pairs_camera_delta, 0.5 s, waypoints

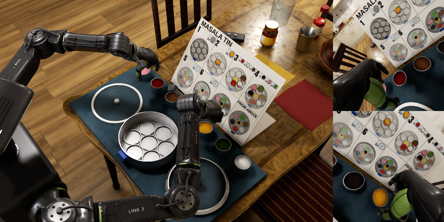R 142 37 1317, 1 61 79, 77 -51 38, 45, tips 15 6 124, 15 88 125, 6 44 75, -10 40 66, -21 39 60. L -70 -147 1425, 0 61 79, -77 50 -39, 45, tips 15 -6 124, 15 -88 125, 6 -44 75, -10 -40 66, -22 -39 60. Base. Camera 1158, 0 -61 -79

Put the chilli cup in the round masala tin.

R: position x=+2 y=+25 z=+33 grip=-8 thumb thumb_x=+0 thumb_y=+6 thumb_z=+0 index index_x=+0 index_y=-5 index_z=+0 middle middle_x=+0 middle_y=+0 middle_z=+0 ring ring_x=+0 ring_y=+0 ring_z=+0 little little_x=+0 little_y=+0 little_z=+0 | L: position x=+0 y=+0 z=+0 grip=+1 thumb thumb_x=+0 thumb_y=+0 thumb_z=+0 index index_x=+1 index_y=+0 index_z=+0 middle middle_x=+0 middle_y=+0 middle_z=+0 ring ring_x=+0 ring_y=+0 ring_z=+0 little little_x=+0 little_y=+0 little_z=+0 | base forward=+0 left=+0 turn_left=+0.0
